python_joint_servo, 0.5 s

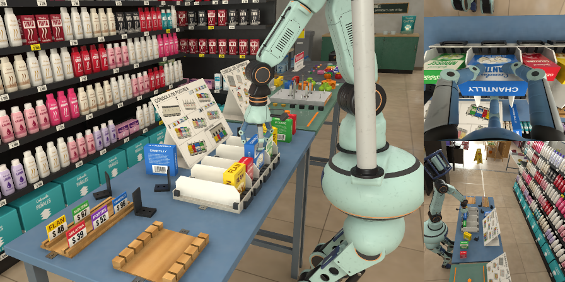R joints -35 5 134 -11 35 -21, 261 184 120, 2 -2 -100, 42 91 -1, 41, tips 0 -27 146, 23 11 145, -29 16 147. Torso joints 279. Base. Camera -217 1225 565, 50 -79 -35, -85 -53 -3
arm.servo_j([-0.620, 0.087, 2.338, -0.186, 0.614, -0.371])
arm.gripper.move(0.041)
arm.move_thumb(0.000, -0.027, 0.146)
arm.move_index(0.023, 0.011, 0.145)
arm.move_middle(-0.029, 0.016, 0.147)
torso.move(0.279)
base.move(0.000, 0.000, 0.000)

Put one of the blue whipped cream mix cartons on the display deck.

arm.servo_j([-0.619, 0.114, 2.356, -0.200, 0.566, -0.355])
arm.gripper.move(0.026)
arm.move_thumb(0.000, -0.023, 0.144)
arm.move_index(0.016, 0.013, 0.144)
arm.move_middle(-0.016, 0.008, 0.142)
